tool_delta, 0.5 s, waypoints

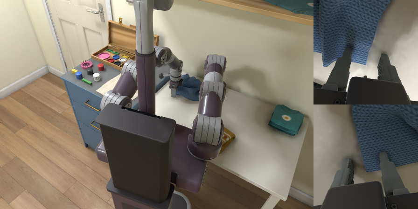R 306 975 1102, 0 100 7, -1 -7 100, 44. L 118 975 1159, 2 100 6, -30 7 -95, 44. Base. Camera 1751, 0 68 73, 100 0 0

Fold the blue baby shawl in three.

R500500504500500500493 L500501505500500500492 B500500500
